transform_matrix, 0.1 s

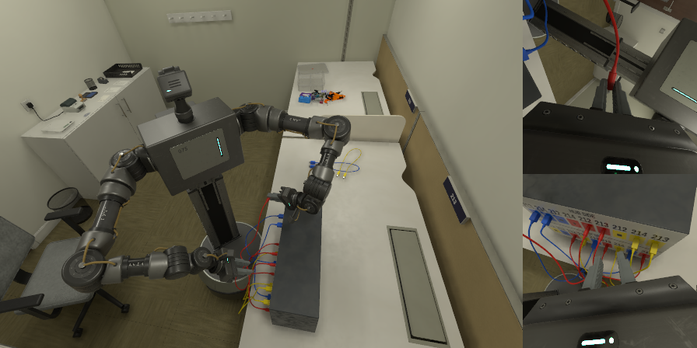R 512 -42 220, 22 68 -70, 97 -24 8, 26. L 323 193 290, -82 -43 -37, -22 -35 91, 12. Base. Camera 925 -137 1127, -63 31 -71, 52 85 -9
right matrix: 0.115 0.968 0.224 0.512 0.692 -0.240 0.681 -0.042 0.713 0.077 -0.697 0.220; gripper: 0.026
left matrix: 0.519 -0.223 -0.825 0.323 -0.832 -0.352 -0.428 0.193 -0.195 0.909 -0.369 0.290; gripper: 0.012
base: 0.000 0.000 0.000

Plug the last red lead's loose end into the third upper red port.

right matrix: -0.066 0.993 0.093 0.480 0.695 -0.021 0.718 -0.006 0.716 0.112 -0.689 0.262
left matrix: 0.532 -0.213 -0.819 0.335 -0.838 -0.270 -0.474 0.182 -0.120 0.939 -0.323 0.292; gripper: 0.000
